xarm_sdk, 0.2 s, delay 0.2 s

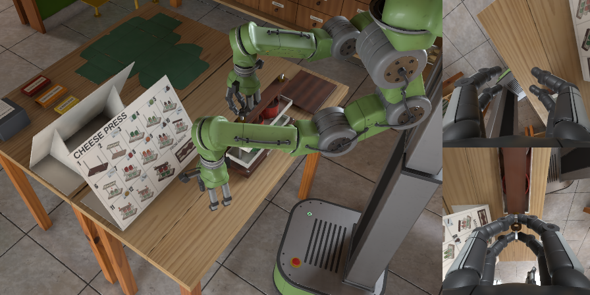R 423 106 267, 0 0 -100, -96 27 0, 0, tips 19 -7 146, 18 7 146, -18 7 146, -18 -7 146. L 411 386 199, 0 0 -100, 70 -71 0, 49, tips 18 32 146, 18 -32 146, -18 -33 146, -18 33 146. Base. Camera 155 1017 1203, 22 -61 -76, -94 -35 0
right.set_servo_cartesian([422.9, 106.3, 267.2, -179.9, -0.2, -105.4])
right.set_gripper_position(0)
right.move_thumb(18.6, -6.9, 145.8)
right.move_index(18.4, 7.2, 146.1)
right.move_middle(-18.4, 7.0, 146.2)
right.move_ring(-18.4, -6.9, 146.4)
left.set_servo_cartesian([411.2, 385.5, 199.1, -179.8, 0.1, 44.5])
left.set_gripper_position(329)
left.move_thumb(18.1, 32.5, 146.4)
left.move_index(18.4, -32.3, 146.2)
left.move_middle(-18.4, -33.0, 146.3)
left.move_ring(-18.4, 33.0, 146.5)
base.move(0.0, 0.0, 0.0)

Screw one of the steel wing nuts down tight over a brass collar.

right.set_servo_cartesian([423.2, 106.1, 256.3, -179.8, 0.4, -105.4])
right.set_gripper_position(2)
right.move_thumb(18.6, 14.1, 133.5)
right.move_index(18.4, -23.3, 126.8)
right.move_middle(-18.4, -23.0, 127.2)
right.move_ring(-18.4, 24.3, 126.1)
left.move_thumb(18.1, 32.7, 146.4)
left.move_index(18.4, -32.5, 146.2)
left.move_middle(-18.4, -33.3, 146.3)
left.move_ring(-18.4, 33.3, 146.5)
base.move(0.0, -0.1, 0.0)
